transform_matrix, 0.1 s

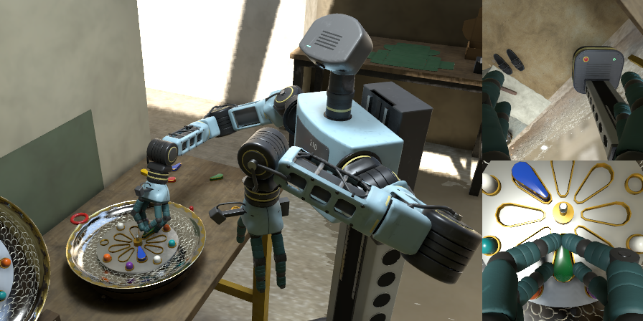R 531 -141 85, 30 34 -89, 76 -65 0, 0, tips 19 -7 128, 19 7 127, -19 18 131, -19 -17 131. L 353 324 333, 0 0 -100, 0 -100 0, 112, tips 19 66 131, 19 -66 131, -19 -66 131, -19 66 131. Base. Camera 567 944 919, -24 -83 -50, -96 27 1
right matrix: 0.579 0.758 0.299 0.531 0.676 -0.652 0.344 -0.141 0.456 0.003 -0.890 0.085; gripper: 0.000; thumb: 0.019 -0.007 0.128; index: 0.019 0.007 0.127; middle: -0.019 0.018 0.131; ring: -0.019 -0.017 0.131
left matrix: 1.000 0.000 -0.003 0.353 0.000 -1.000 -0.001 0.324 -0.003 0.001 -1.000 0.333; gripper: 0.112; thumb: 0.019 0.066 0.131; index: 0.019 -0.066 0.131; middle: -0.019 -0.066 0.131; ring: -0.019 0.066 0.131
base: 0.000 0.000 0.000

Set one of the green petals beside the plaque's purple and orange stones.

right matrix: 0.579 0.758 0.298 0.531 0.676 -0.652 0.344 -0.141 0.455 0.003 -0.890 0.085; gripper: 0.001; thumb: 0.019 -0.012 0.129; index: 0.019 0.010 0.128; middle: -0.019 0.009 0.127; ring: -0.019 -0.008 0.127
left matrix: 1.000 0.000 -0.002 0.353 0.000 -1.000 -0.001 0.324 -0.002 0.001 -1.000 0.333
